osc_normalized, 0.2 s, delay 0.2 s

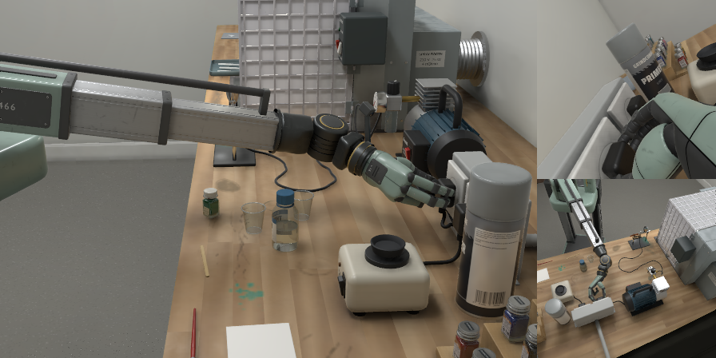R 860 372 973, 83 41 -38, 44 -90 -2, 33, tips 13 20 124, 23 68 125, 5 68 125, -10 43 55. Camera 1004 -724 1442, -37 85 -39, 92 40 -1

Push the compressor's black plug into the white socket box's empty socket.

[-0.011, -0.012, -0.003, 0.000, 0.000, 0.000, 0.26, -0.006, -0.007, 0.000, -0.001, 0.007, -0.006, 0.000, 0.013, 0.000, 0.000, 0.000, 0.000]
